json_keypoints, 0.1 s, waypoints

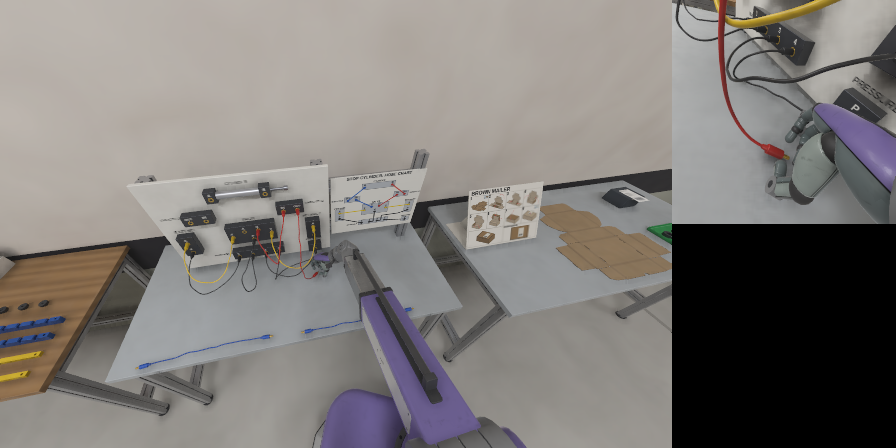R 601 402 18, -29 15 -95, 49 87 -1, 12, tips 17 26 104, 18 70 105, 6 36 87, -9 31 78, -19 32 70. Base. Camera 36 190 920, 70 15 -70, 21 -98 0
{"arm": {"points": [636.0, 383.5, 131.4, 593.5, 388.0, 18.2, 609.4, 416.0, 17.9], "thumb": [17.0, 25.7, 103.9], "index": [17.9, 69.6, 105.5], "middle": [6.2, 36.1, 86.7], "ring": [-8.6, 31.4, 77.8], "little": [-18.5, 32.1, 70.0]}, "base": [0.0, 0.0, 0.000]}

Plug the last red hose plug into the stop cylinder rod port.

{"arm": {"points": [634.0, 387.7, 131.9, 591.8, 392.8, 18.5, 607.6, 420.4, 18.4], "thumb": [17.9, 25.7, 103.8], "index": [17.8, 69.5, 105.5], "middle": [6.1, 36.5, 86.1], "ring": [-8.9, 30.7, 76.8], "little": [-17.9, 33.0, 69.6]}, "base": [0.3, -0.3, 0.000]}
